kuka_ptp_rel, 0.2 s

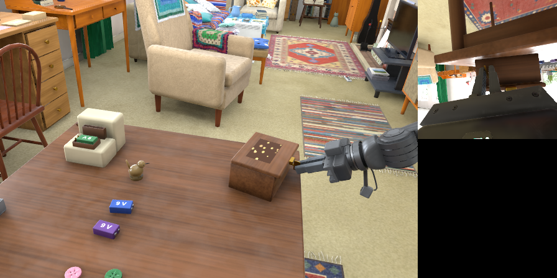R joints -25 -75 -114 129 14 -28 80, 73 -573 36, 42 -74 -53, 82 56 -12, 9. Camera 677 -123 511, -50 -71 -50, -84 55 5

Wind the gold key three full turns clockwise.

PTP_REL {A1 0.25, A2 -0.37, A3 0.12, A4 0.07, A5 -0.29, A6 -0.05, A7 24.78}
GRIP(9.4)
